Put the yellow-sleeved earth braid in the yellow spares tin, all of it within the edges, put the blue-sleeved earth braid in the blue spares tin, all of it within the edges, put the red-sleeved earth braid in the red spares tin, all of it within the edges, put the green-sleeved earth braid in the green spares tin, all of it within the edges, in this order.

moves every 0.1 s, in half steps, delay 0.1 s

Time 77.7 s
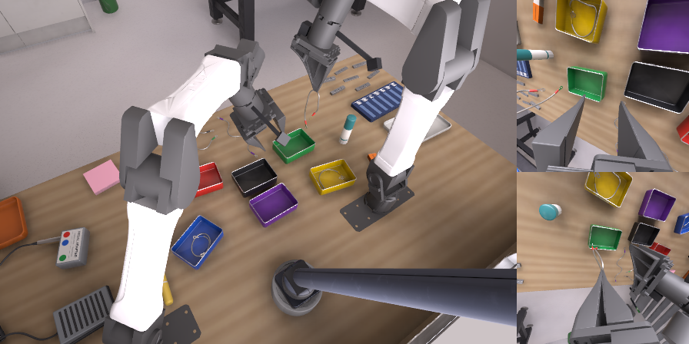C556 R535619390467594491444473422000 L511640370539589522419545462067

R459496473503502500500 L381476456496498512500
R440498464 L379488453494498512500
R430498459506502501500 L382496453492496513500
R418498452507502500500 L379500453492496513500
R412500447506504498500 L379500453492496513500
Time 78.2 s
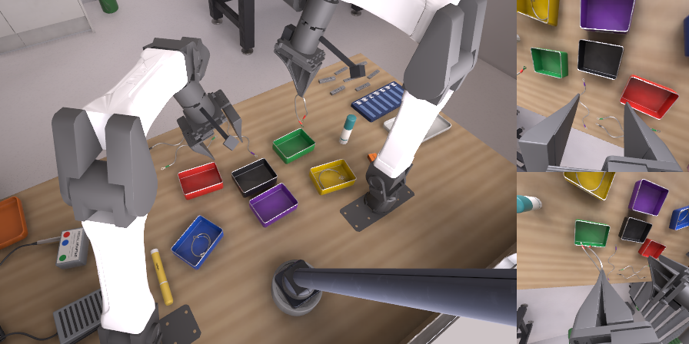C556 R521618382466594494443474422000 L479637359528594517416533456075

R407500443504504499500 L382498453492498513500
R401500445504504499500 L382498453492498513500
R397500447506502498500 L381498452494496512500
R396500446506502498500 L381498452494496512500
R396500446506504501500 L382496451492496513500
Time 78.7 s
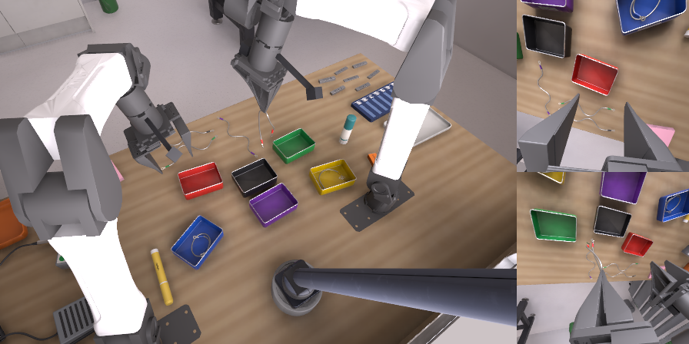C556 R500618370467594497441477423000 L452638350519597511415522453075

R399500443506504501500 L385498454492498513500
R406500446504502499500 L385498454492498513500
R414502450503502498500 L383500455492496513500
R430504459503502498500 L386500460492496513500
R447504466 L392502464492498510500
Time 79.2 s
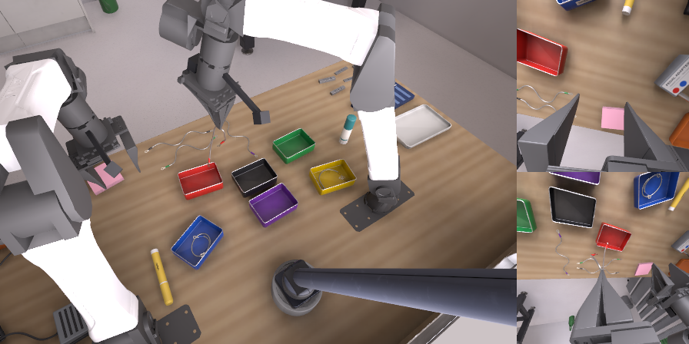C556 R476617357467594502439480423000 L423639339508600505414510449075

R466506475 L415504469493498507500
R477506484 L440506476493498505500
L466504487
hold
hold
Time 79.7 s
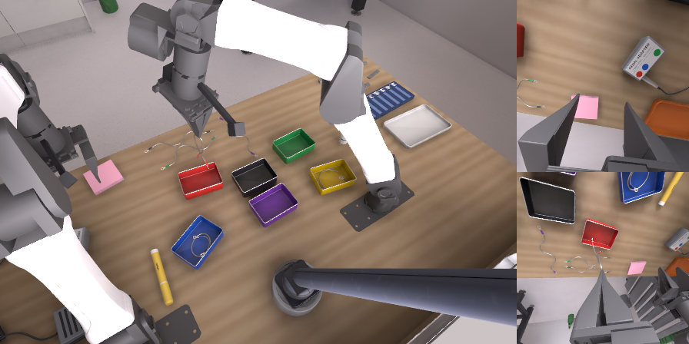C556 R468618352466594503439481423000 L405639333502600501415502447075

hold
hold
hold
hold
hold
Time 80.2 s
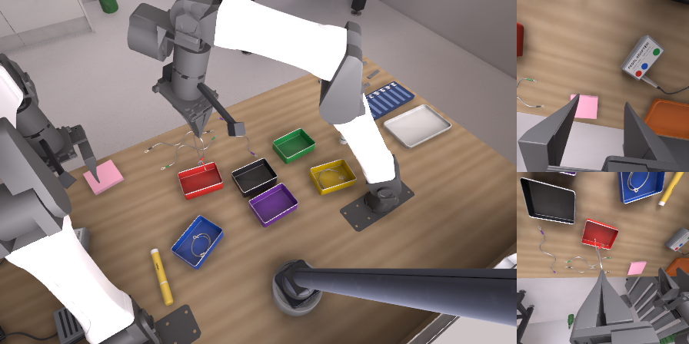C556 R468618352467594503439481423000 L405639333502600501415502447075

hold
hold
hold
hold
hold
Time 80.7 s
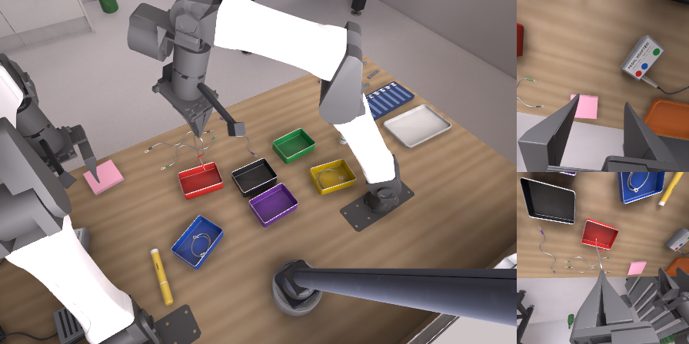C556 R468618352467594503439481423000 L405639333502600501415502447075

hold
hold
hold
hold
hold
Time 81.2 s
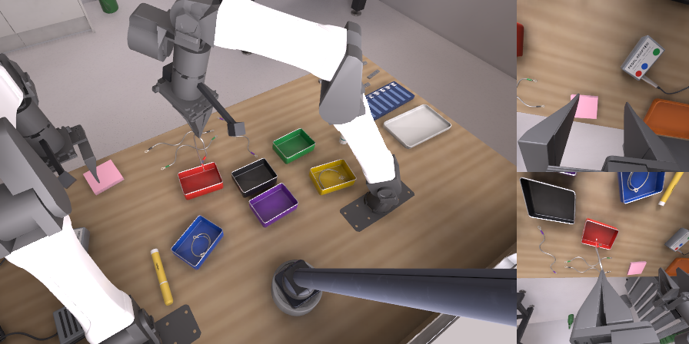C556 R468618352467594503439481423000 L405639333502600501415502447075

hold
hold
hold
hold
hold
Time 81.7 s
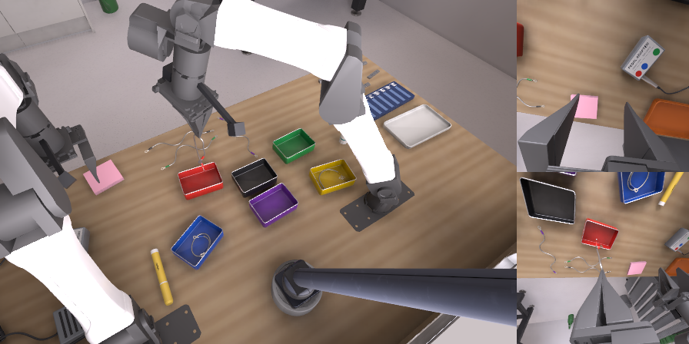C556 R468618352467594503439481423000 L405639333502600501415502447075

hold
hold
hold
hold
hold
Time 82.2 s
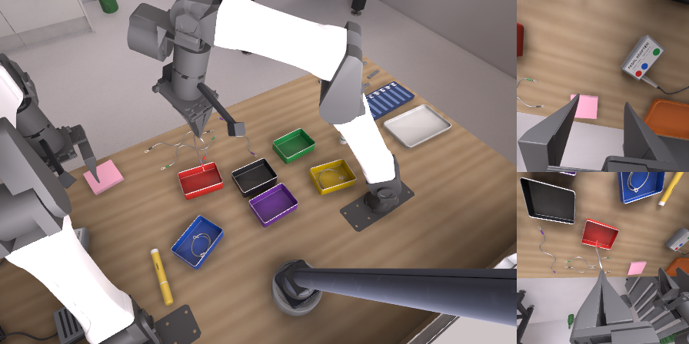C556 R468618352467594503439481423000 L405639333502600501415502447075

hold
hold
hold
hold
hold
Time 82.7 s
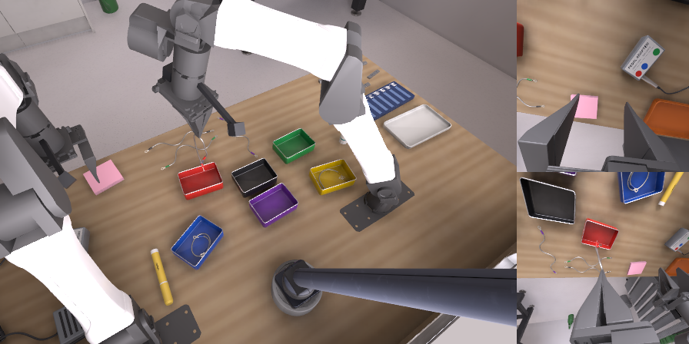C556 R468618352467594503439481423000 L405639333502600501415502447075

hold
hold
hold
hold
hold
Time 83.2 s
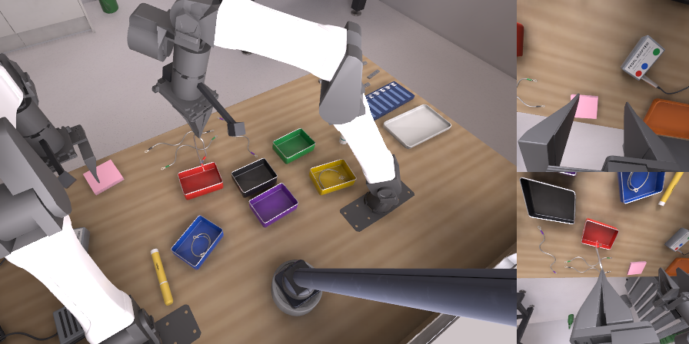C556 R468618352467594503439481423000 L405639333502600501415502447075

R499506498
hold
hold
hold
hold
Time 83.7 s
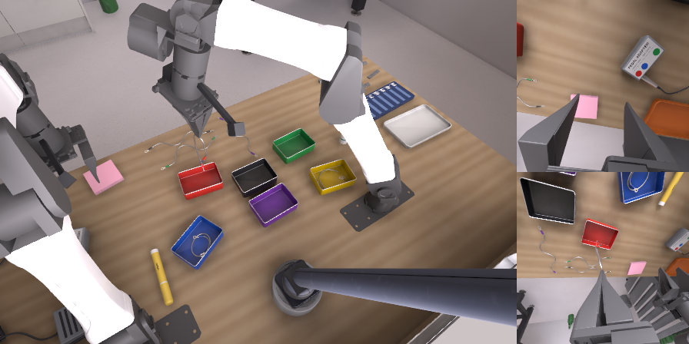C556 R468618352467594503439481423000 L405639333502600501415502447075

hold
hold
hold
hold
hold
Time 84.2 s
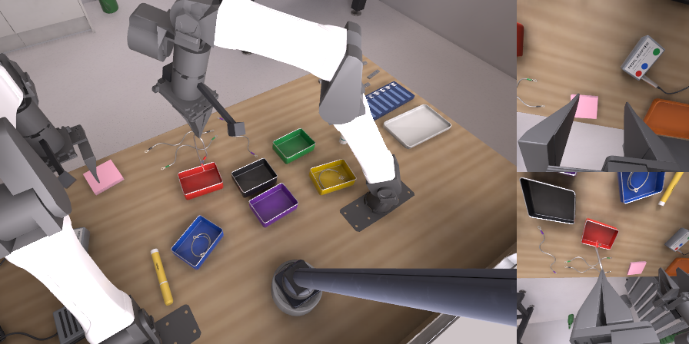C556 R468618352467594503439481423000 L405639333502600501415502447075

hold
hold
hold
hold
hold
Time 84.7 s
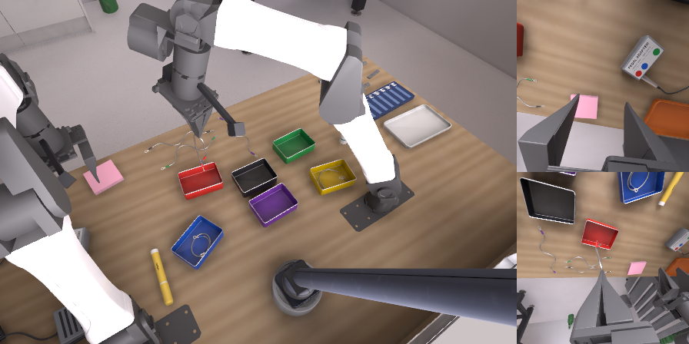C556 R468618352467594503439481423000 L405639333502600501415502447075

hold
hold
hold
hold
hold
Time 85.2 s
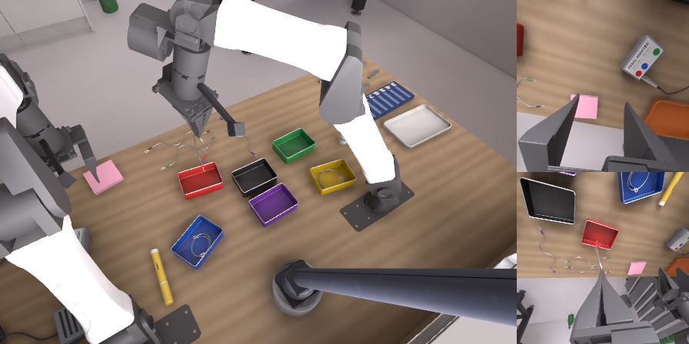C556 R468618352467594503439481423000 L405639333502600501415502447075

hold
hold
hold
hold
hold
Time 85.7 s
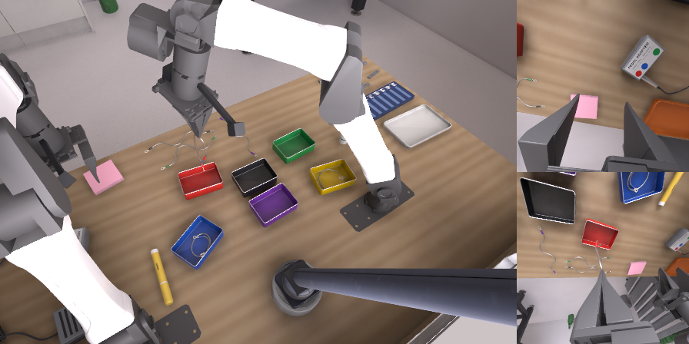C556 R468618352467594503439481423000 L405639333502600501415502447075

hold
hold
hold
hold
hold
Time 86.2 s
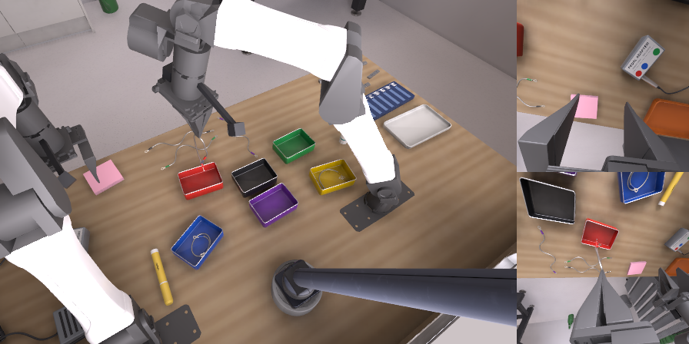C556 R468618352467594503439481423000 L405639333502600501415502447075

hold
hold
hold
hold
hold
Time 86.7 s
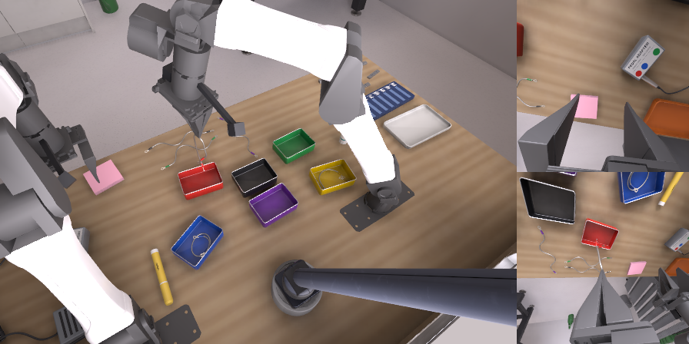C556 R468618352467594503439481423000 L405639333502600501415502447075

hold
hold
hold
hold
hold
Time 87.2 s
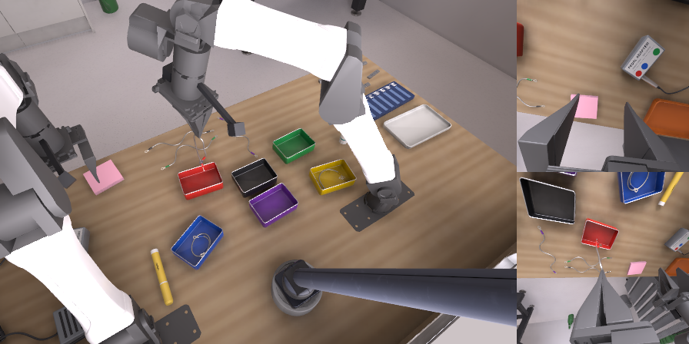C556 R468618352467594503439481423000 L405639333502600501415502447075

hold
hold
hold
hold
hold
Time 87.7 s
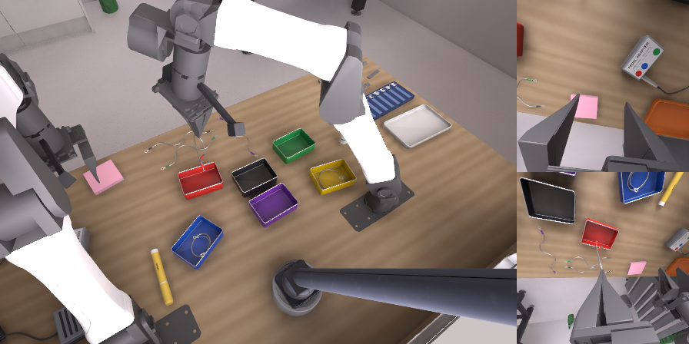C556 R468618352467594503439481423000 L405639333502600501415502447075

hold
hold
hold
hold
hold
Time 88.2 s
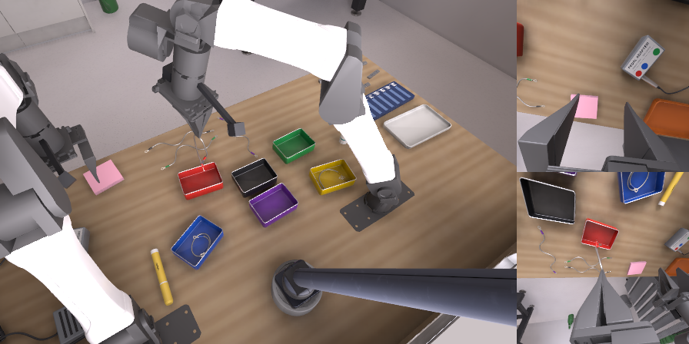C556 R468618352467594503439481423000 L405639333502600501415502447075

hold
hold
hold
hold
hold
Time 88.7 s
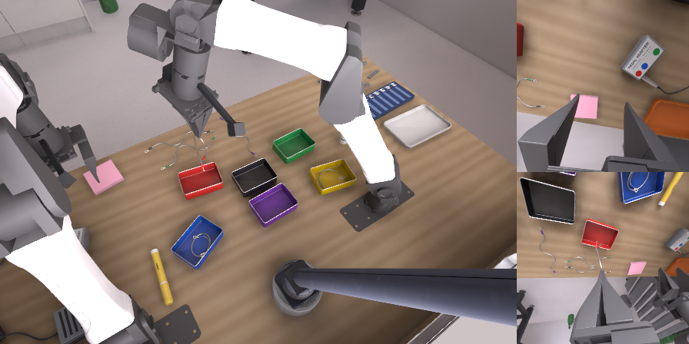C556 R468618352467594503439481423000 L405639333502600501415502447075

hold
hold
hold
R503518500500502493500
R506534501498502487500
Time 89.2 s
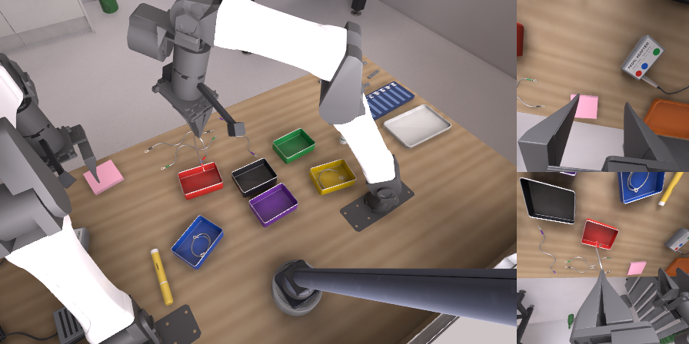C556 R468618352467594503439481423000 L405639333502600501415502447075

R510554500496500481500
R513568501496500476500
R510576500496500476500
R504576499497502478500
R496576498496502481500
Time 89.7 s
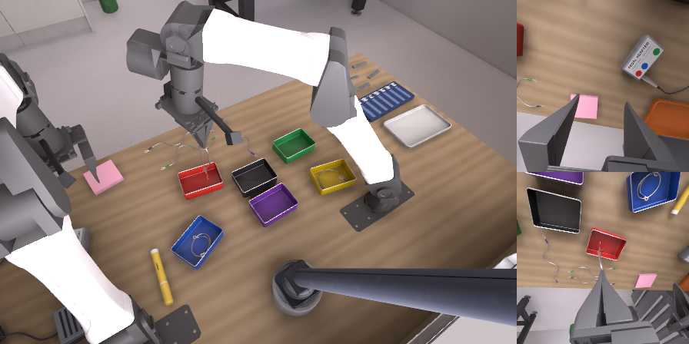C556 R469628352479598501437487424000 L405639333502600501415502447075

R486574498497502485500
R476568490498500490500
R467562484
R463558479
R464560476
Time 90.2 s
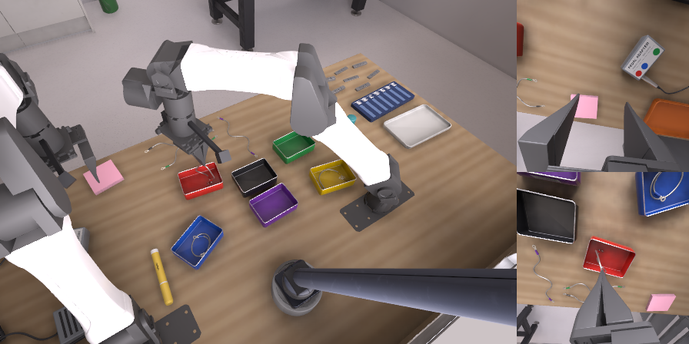C556 R466644350489599499435492424000 L405639333502600501415502447075

R469564480
R474564487
R485560493
R497552495500500497518
R503538498
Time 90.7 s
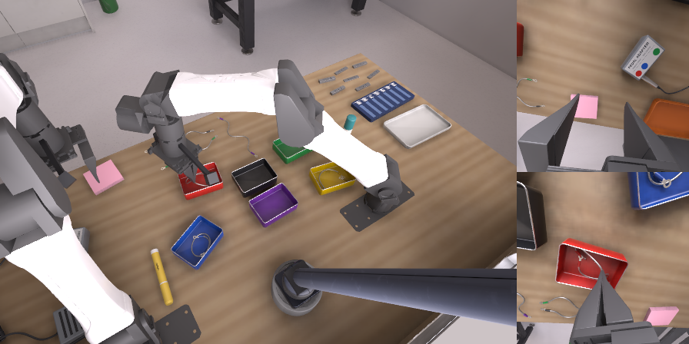C556 R459657347487599499435491424000 L405639333502600501415502447075

R503524498
hold
hold
hold
hold
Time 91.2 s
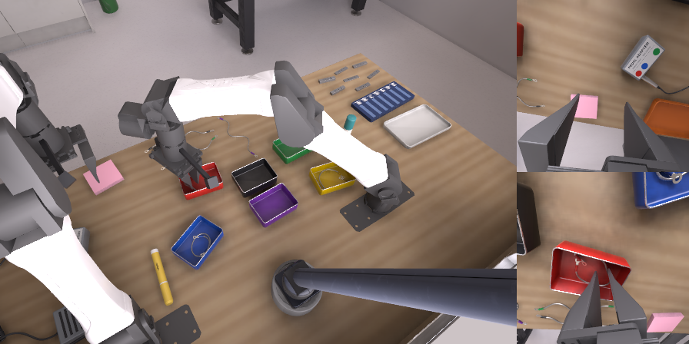C556 R459660346488599499435491424018 L405639333502600501415502447075

hold
hold
hold
R503500498
R503480498499502496500
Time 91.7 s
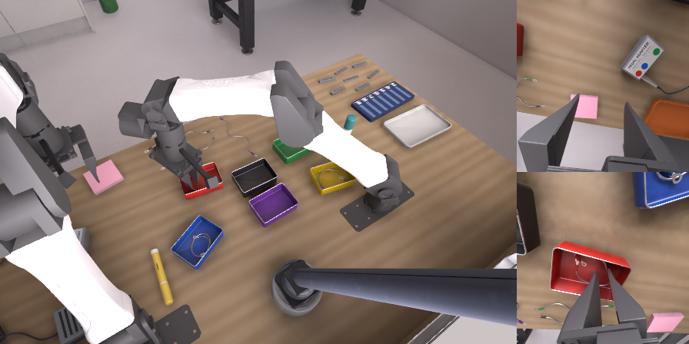C556 R459660346488599499435491424018 L405639333502600501415502447075

R500444497499504496500
R501418502500508497540 L500504500497500500460
R525414519500512497540 L509504509497496500460
R557434533497514492540 L518504522500488500460
R582462555499516491531 L534504542502478499479
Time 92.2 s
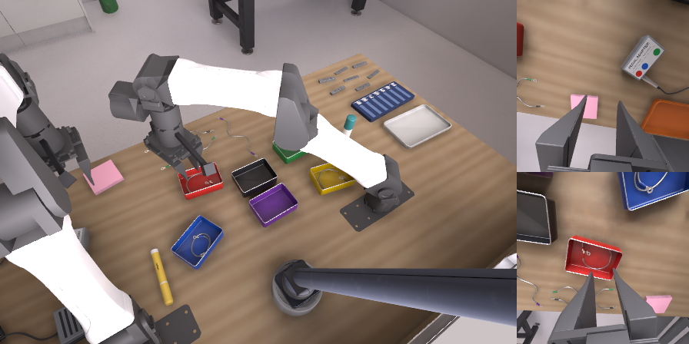C556 R460644348488599499432491427044 L406639333502600502426503433041

R596468567499516496500 L550506558503470498500
R603472570500516500500 L561508570503466498500
R595474570501514504500 L563508573505464497500
R594480568500512503500 L563508576505462497500
R596490567498512501500 L563508576505462497500
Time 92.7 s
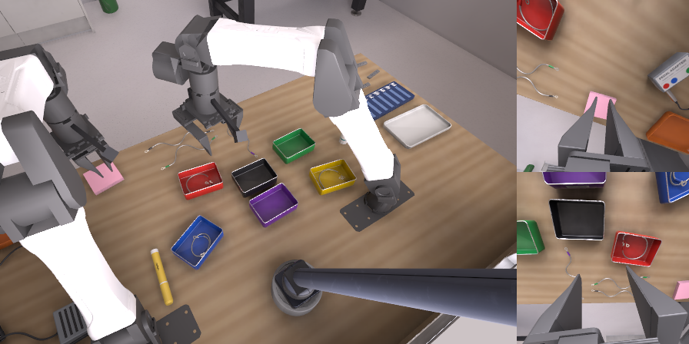C556 R485638365493600500422494438075 L419640348502600505434506425020

R595494566499514498500 L563508576505462497500
R597494566499514498500 L563508576505462497500
R596492567499512498500 L564510577505462497500
R597490569497512500500 L564510577505464497500
R593488569498512501500 L564514575505464497500
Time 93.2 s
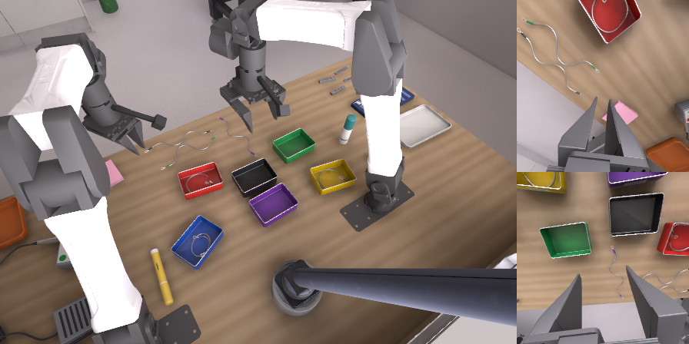C556 R506638381496600499416496446075 L433641364502599510459510409020

R594490568500514500500 L563518573503462498500
R597492566500514500500 L561526570503462498500
R599492565499514498500 L556532566503466498500
R599490565497514500500 L544532549502474499500
R596488564497512500500 L530526535502482499500
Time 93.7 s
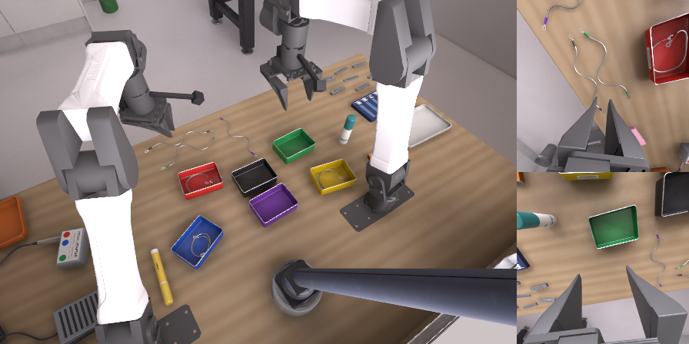C556 R529637399497600499410497456075 L448645381501599515489515402020

R593488569499512498500 L517516520500490500500
R592492572499514498500
R595496573498514497500
R595498573498514497500
R593496569499512498500
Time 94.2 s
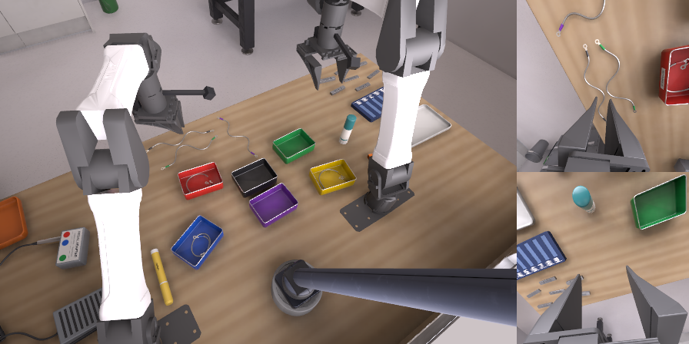C556 R553634416498600499406498467075 L452647386500599516498516401020

R588496563502512499500
R573496549503510498500
R550500533503506498500
R530502518
hold
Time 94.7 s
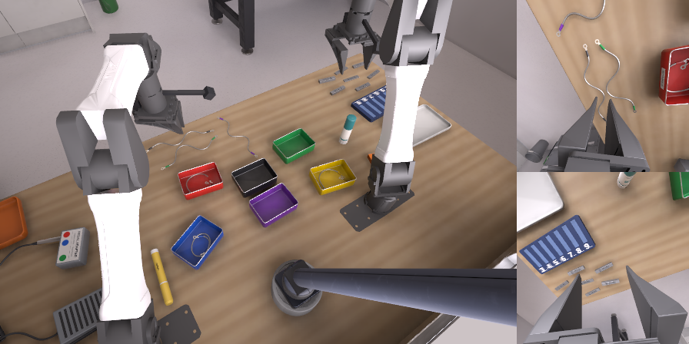C556 R571633430499600503403500475075 L452647386500599516498516401020

hold
hold
L500520500496496501500
L500532497490494500500
L500548497486490498500
L500558497484490499500
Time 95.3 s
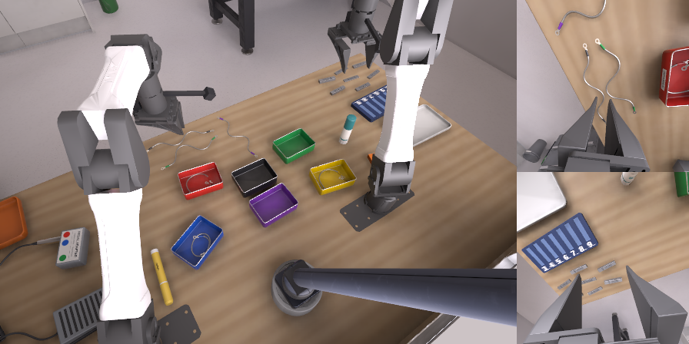C556 R572633431499600503403500476075 L452650385500599513500513401020

L503560498
L499554498494496499500
L500548497
L503538498
L500534497
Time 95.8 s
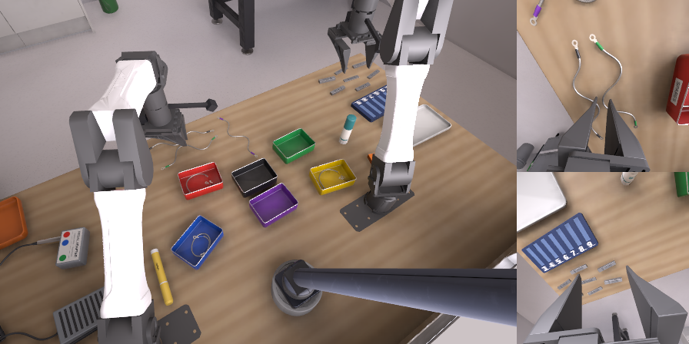C556 R572633431499600503403500476075 L452661385501600508504508400020

L502526499
L499526498
L500526497
L500526497498500501480
L500526497
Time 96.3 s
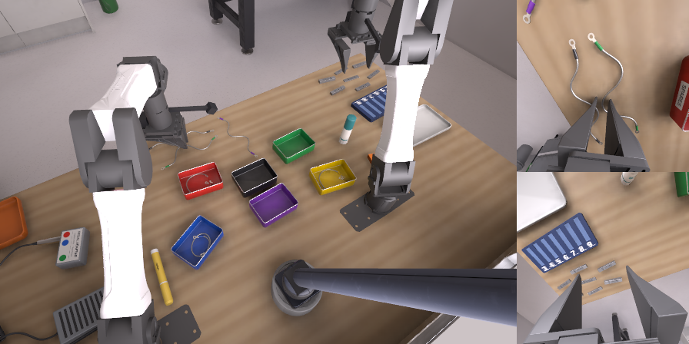C556 R572633431499600503403500476075 L452662385501600508504508400020

hold
hold
L499522516
L499510516
L499494516
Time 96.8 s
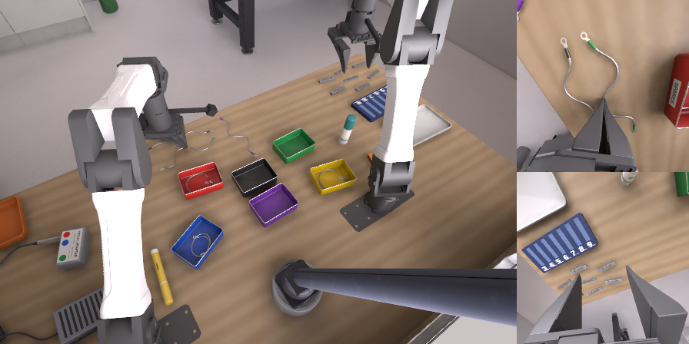C556 R572633431499600503403500476075 L452663383501600506504506400000

L498466514
L498442511506498501500
L501430504510498503500
L502424499514498502500
L499422496516500501500
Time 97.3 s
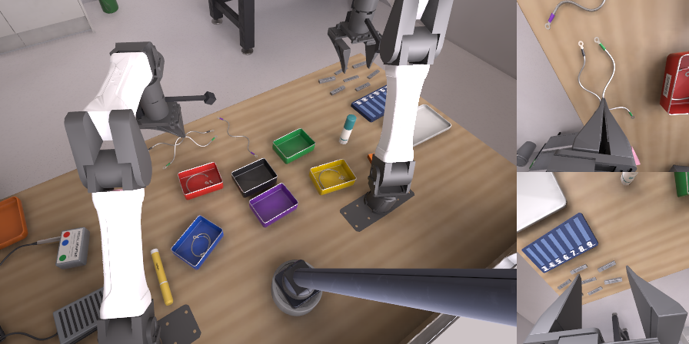C556 R572633431499600503403500476075 L452651385500599511504511401000

L500430497516500501500
L503452500
hold
hold
hold
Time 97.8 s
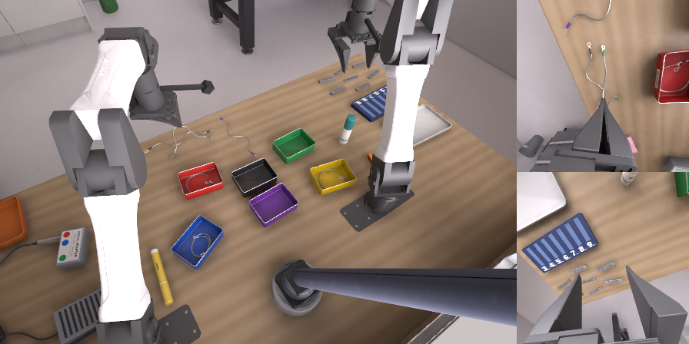C556 R572633431499600503403500476075 L451643385500598517504517402000

hold
hold
hold
hold
hold
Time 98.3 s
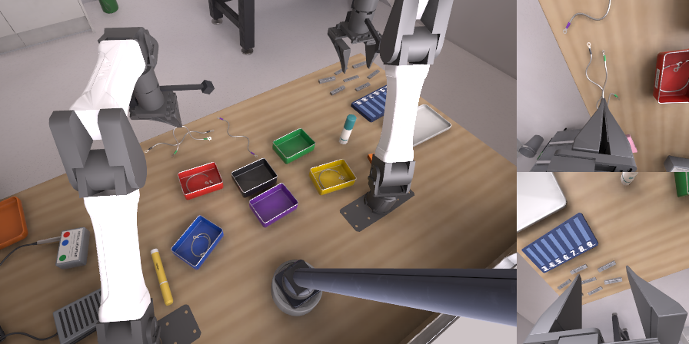C556 R572633431499600503403500476075 L451643385500598517504517402000

hold
hold
hold
hold
hold
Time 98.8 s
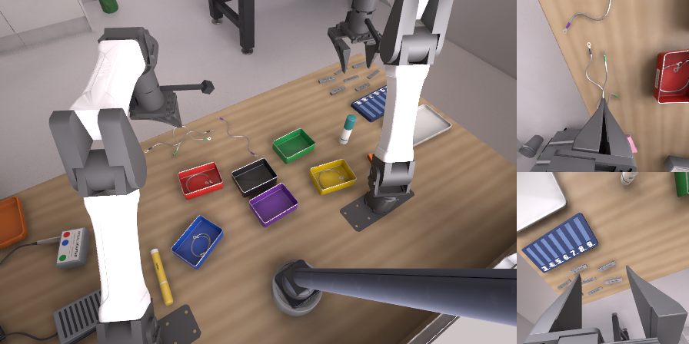C556 R572633431499600503403500476075 L451643385500598517504517402000

hold
hold
hold
hold
hold
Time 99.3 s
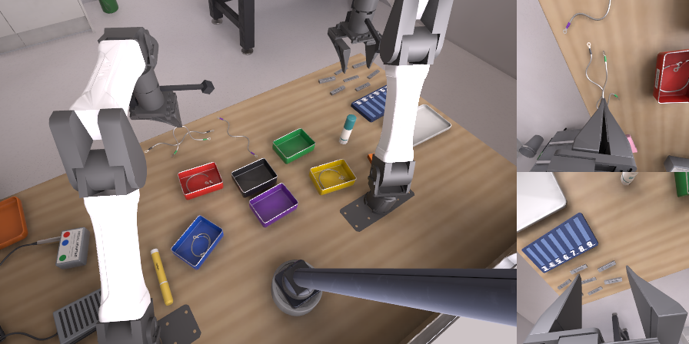C556 R572633431499600503403500476075 L451643385500598517504517402000

hold
hold
hold
hold
hold
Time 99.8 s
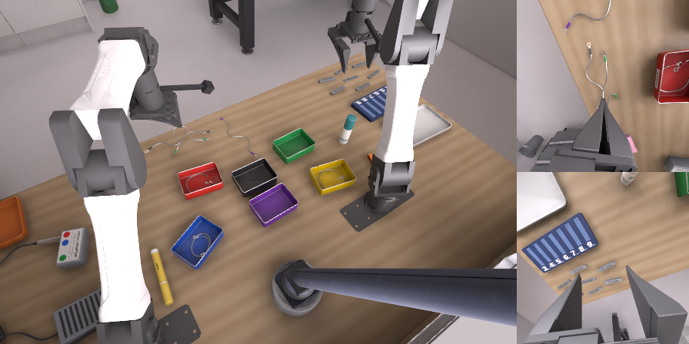C556 R572633431499600503403500476075 L451643385500598517504517402000

hold
hold
L503478500506500501500
L504470499507502500500
L504454499510506500500
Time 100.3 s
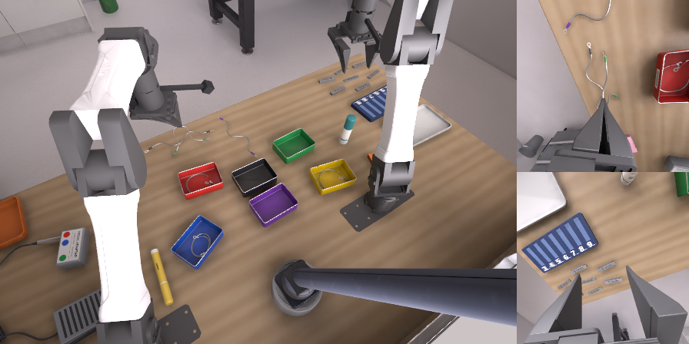C556 R572633431499600503403500476075 L452642385500598518504518402000

L508440497513510501500
L513418498519514499500
L525402497523516498500
L553408495525520497500
L584428490522522497500
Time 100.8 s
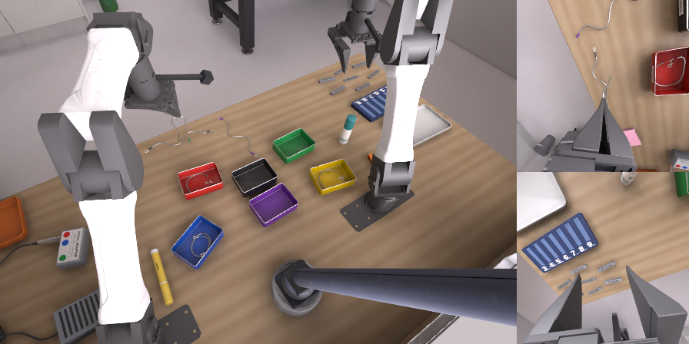C556 R572633431499600503403500476075 L453630384502596527497527404000

L605456490518522497500
L615478490515522497500
L618490491512520496500
L615492490512518496500
L618488491512518496500
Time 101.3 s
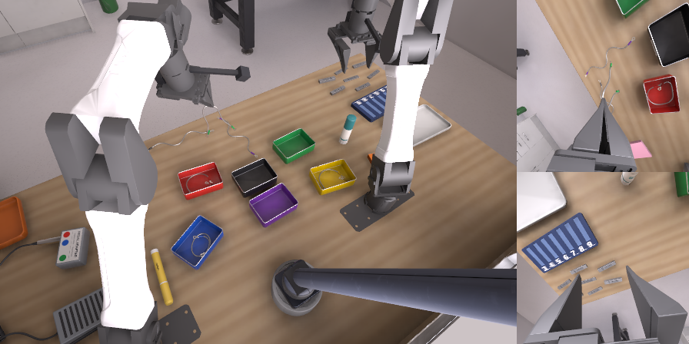C556 R572633431499600503403500476075 L478622382510592538481539410000

L617486489512518496500
L615488490512518496500
L615490493512518496500
L610496496512516496500
L599502499509514496500
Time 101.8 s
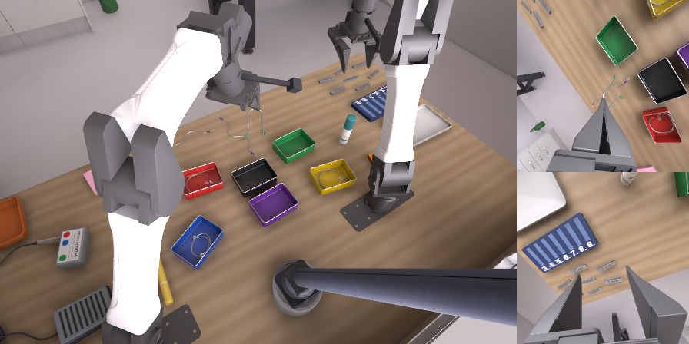C556 R572633431499600503403500476075 L506620379518588543468547418000

L584508498506512498500
L568508499504510499500
L547506501504506499500
L532504500502504499500
L518504502
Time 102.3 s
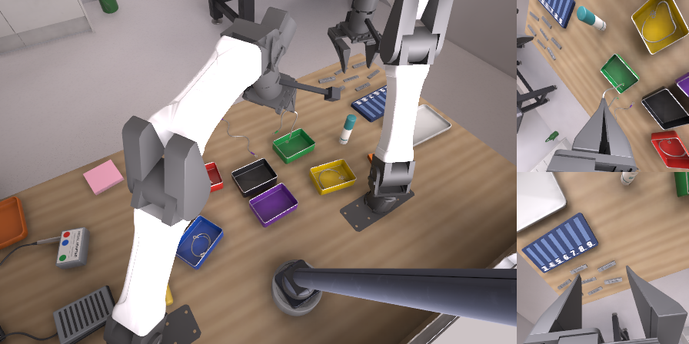C556 R572633431499600503403500476075 L524620378525585546461552424000

hold
hold
hold
hold
hold
